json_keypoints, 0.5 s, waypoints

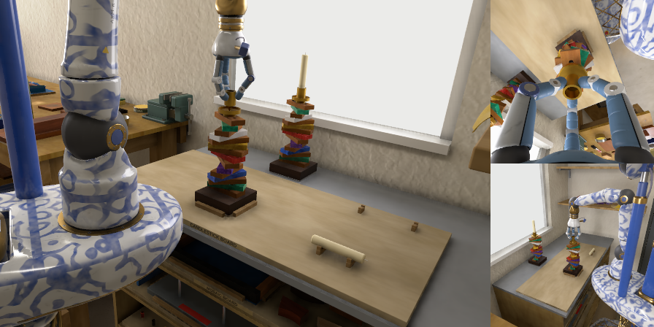R 402 127 316, 4 0 -100, -78 63 -3, 23, tips 0 -19 146, 17 9 146, -17 10 146. Base. Camera -49 -721 499, 48 80 -36, 87 -49 5
{"arm": {"points": [397.3, 126.7, 436.1, 418.1, 113.6, 316.8, 385.1, 140.4, 315.6], "thumb": [0.0, -18.7, 146.3], "index": [16.8, 9.3, 145.8], "middle": [-17.3, 10.0, 145.7]}, "base": [0.0, 0.0, 0.000]}

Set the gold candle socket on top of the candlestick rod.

{"arm": {"points": [397.2, 126.9, 429.3, 412.4, 118.4, 309.7, 390.8, 136.0, 309.0], "thumb": [0.0, -4.7, 139.8], "index": [0.5, 0.1, 136.9], "middle": [-1.9, 0.5, 137.0]}, "base": [0.1, 0.0, 0.000]}
